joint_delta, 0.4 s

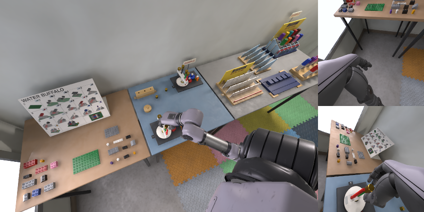R joints -30 22 135 18 -62 0, 333 -296 180, 6 0 -100, 96 26 6, 30, tips 14 24 124, 22 69 125, 5 69 126, -11 41 60, -27 39 54. L joints -62 26 133 20 -56 35, 77 288 92, -41 -34 -84, -86 -17 49, 96, tips 15 12 123, 26 -105 124, 5 -106 125, -16 -106 122, -40 -102 103. Torso joints 580. Base. Head -53 60. Camera 200 -53 895, 30 -40 -87, -80 -60 0

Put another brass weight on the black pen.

R500515517502487517502t501500500i500501500m500501500r500500505l500499505 L501499500500499499500 B500500500
